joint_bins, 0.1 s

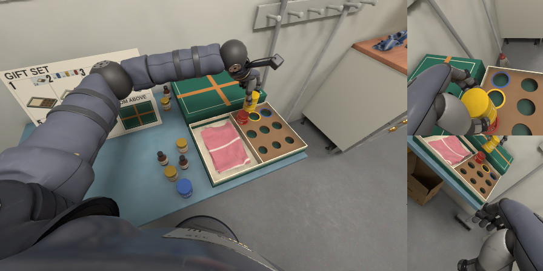R joints 134 125 -102 125 109 -96 -36, 268 -440 204, 0 0 -100, 71 71 0, 66, tips 15 6 125, 21 87 126, 4 87 125, -13 87 122, -28 89 109. L joints 84 20 -81 91 60 -65 65, 593 -53 170, -7 -27 -96, -97 24 1, 41, tips 16 -18 124, 24 -72 125, 6 -74 125, -10 -43 56, -22 -41 51. Torso joints 729. Base. Head 14 55. Camera 121 17 550, 56 14 -82, 24 -97 0

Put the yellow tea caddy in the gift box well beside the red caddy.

128 128 128 128 128 128 128 174 128 128 128 128 128 128 128 128 128 128 128 128 128 128 128 125 118 126 114 121 129 135 69 128 128 128 128 128 128 128 128 128 128 128 128 128 128 128 128 128 128 128 128 128
